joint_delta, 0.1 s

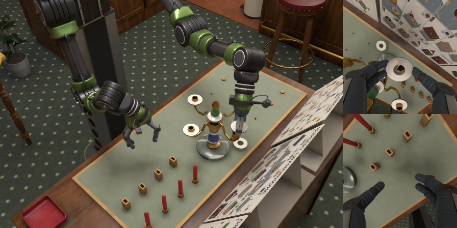R joints 12 11 124 37 -106 130, 524 -250 145, 13 -4 -99, -56 -83 -4, 65, tips 0 -42 145, 12 41 146, -12 41 146. L joints -17 66 45 25 -80 140, 781 -37 243, -1 2 -100, 52 -86 -2, 48, tips 0 33 145, 12 -33 146, -12 -33 146. Torso joints 626. Base. Camera 1182 -725 1112, -50 48 -72, 72 70 -4

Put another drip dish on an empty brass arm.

Rt500500500i500500500m500500500 L492490505494506504485t500488497i500511498m500511498 B500500500
